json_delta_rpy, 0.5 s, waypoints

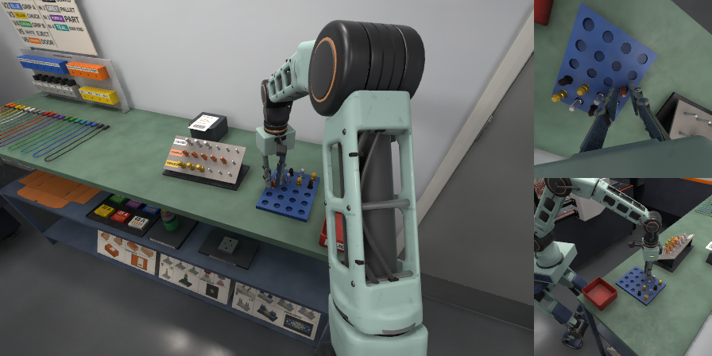R 573 16 45, 0 1 -100, -28 96 1, 27. Base. Camera 3 123 561, 74 -11 -66, -15 -99 0

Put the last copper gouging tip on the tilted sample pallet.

{"arm": {"position": {"x": 0.9, "y": -0.1, "z": -8.7}, "rotation": {"roll": 0.0, "pitch": -0.1, "yaw": 0.0}, "grip": 0.00}, "base": {"forward": 0.1, "left": -0.2, "turn_left": 0.0}}
